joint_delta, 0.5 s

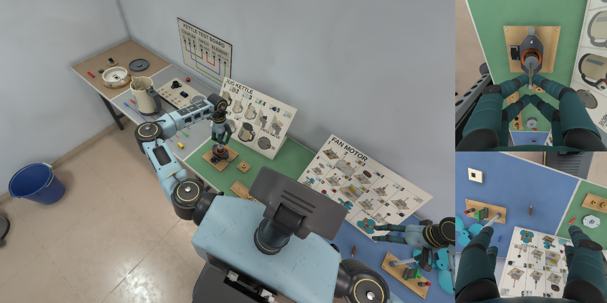R joints 116 112 -95 134 98 -105 -66, 292 -402 269, 7 6 -100, 0 100 6, 112, tips 19 -66 131, 19 66 131, -19 66 131, -19 -66 131. L joints 84 67 -89 93 -82 84 11, 475 330 159, -6 -17 -98, 97 -26 -2, 3, tips 19 9 131, 19 -11 131, -19 -7 130, -19 5 130. Torso joints 687. Base. Camera -98 46 1020, 51 23 -83, 44 -90 2

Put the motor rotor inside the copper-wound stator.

Rt500500500i500500500m500500500r500500500 L472494490492487465494497t500493497i500512495m500510495r500490495
